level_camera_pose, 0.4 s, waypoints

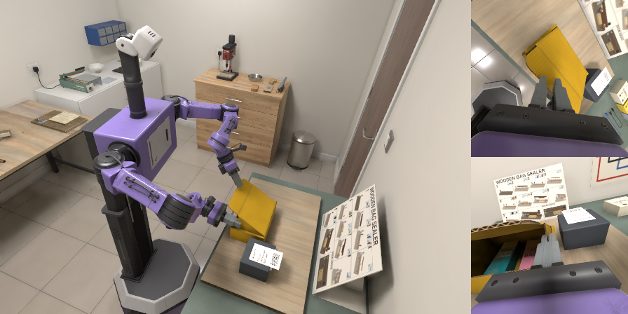R 68 878 736, 93 15 -35, -35 1 -94, 2. L 63 784 880, 45 88 -16, 27 -30 -92, 16. Base. Camera 991, 4 59 81, 100 -6 0
R517720434593515465465501406002 L516696470545588484527470408016 B500500500

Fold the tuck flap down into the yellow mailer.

R517720434593515465465501406016 L515700470544588484527470409016
